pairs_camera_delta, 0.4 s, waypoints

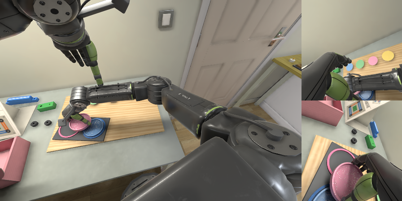R -364 106 593, 1 64 77, -98 -16 15, 95, tips 15 -10 124, 21 100 125, 4 101 125, -12 96 121, -27 94 107. L -168 -88 348, 0 64 77, 50 67 -55, 96, tips 15 12 123, 21 -106 124, 4 -106 125, -13 -107 122, -28 -104 102. Base. Camera 590, 0 -64 -77

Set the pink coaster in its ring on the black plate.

R: position x=-63 y=+0 z=+0 rotation rx=+0.6 ry=-0.8 rz=-0.3 grip=-15 thumb thumb_x=+0 thumb_y=+14 thumb_z=+3 index index_x=+0 index_y=-7 index_z=+1 middle middle_x=+0 middle_y=-5 middle_z=+0 ring ring_x=+0 ring_y=-1 ring_z=+0 little little_x=+0 little_y=+0 little_z=+0 | L: position x=-1 y=+1 z=+0 | base forward=+0 left=+0 turn_left=+0.0
